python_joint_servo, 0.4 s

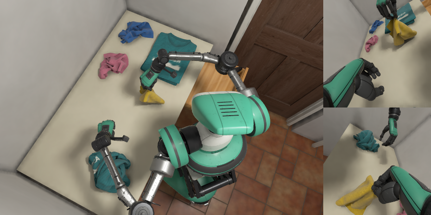R joints 101 5 -82 78 114 -69 -39, 419 177 1008, -1 1 -100, -34 94 1, 0, tips 14 43 121, 22 47 125, 3 46 125, -13 47 122, -28 49 109. L joints 95 141 -75 135 115 -63 -25, 261 444 1000, -1 1 -100, -96 29 1, 28, tips 15 -25 124, 21 -68 125, 4 -69 125, -13 -68 122, -27 -71 109. Torso joints 218. Base. Camera -117 342 2187, 32 -15 -93, -37 -93 2
right.servo_j([1.771, 0.091, -1.425, 1.359, 1.992, -1.209, -0.686])
right.gripper.move(0.000)
right.move_thumb(0.014, 0.043, 0.121)
right.move_index(0.022, 0.047, 0.125)
right.move_middle(0.003, 0.046, 0.125)
right.move_ring(-0.013, 0.047, 0.122)
right.move_little(-0.028, 0.049, 0.109)
left.servo_j([1.650, 2.464, -1.317, 2.348, 2.013, -1.092, -0.445])
left.gripper.move(0.028)
left.move_thumb(0.015, -0.025, 0.124)
left.move_index(0.021, -0.068, 0.125)
left.move_middle(0.004, -0.069, 0.125)
left.move_ring(-0.013, -0.068, 0.122)
left.move_little(-0.027, -0.071, 0.109)
torso.move(0.218)
base.move(0.000, 0.000, 0.000)

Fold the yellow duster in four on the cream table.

right.servo_j([1.775, 0.097, -1.426, 1.365, 1.993, -1.207, -0.677])
right.gripper.move(0.001)
right.move_thumb(0.019, 0.069, 0.107)
right.move_index(0.018, 0.027, 0.114)
right.move_middle(0.005, 0.037, 0.120)
left.servo_j([1.649, 2.464, -1.318, 2.349, 2.012, -1.091, -0.445])
left.move_index(0.021, -0.069, 0.126)
left.move_little(-0.027, -0.070, 0.109)
